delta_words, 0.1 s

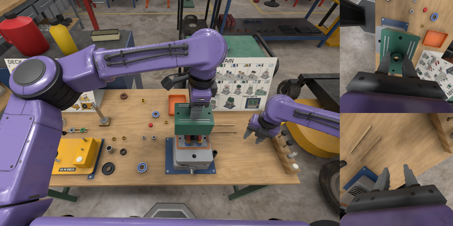R 355 583 299, 0 100 0, 87 0 -49, 40. L 79 385 297, 0 100 0, 0 0 100, 33. Base. Camera 715, 0 80 60, 100 0 0

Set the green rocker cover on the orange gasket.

R left 1 L right 15 down 19 near 9 tipaway 0 close 32 B500500500
